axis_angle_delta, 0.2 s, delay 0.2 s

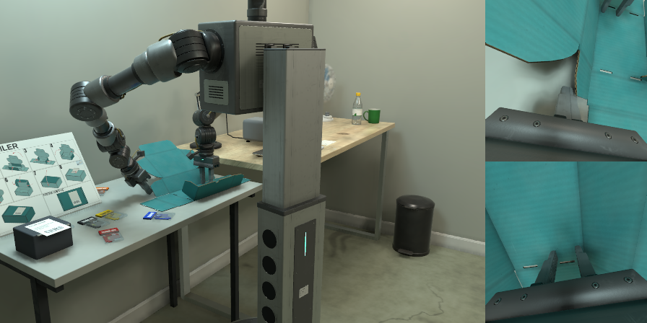R 457 -96 15, 0 0 -100, 98 21 0, 34. L 506 165 21, 7 -58 -81, -99 -13 1, 0. Base. Camera -986 1016 568, 71 -66 -25, -68 -74 0

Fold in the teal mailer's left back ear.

right position: -0.2 0.0 -0.8; rotation: -0.42 0.71 0.57 0.2; gripper: 3.5
left position: -5.7 -2.8 2.3; rotation: -0.18 -0.89 0.43 1.2
base: 0.0 0.0 0.0
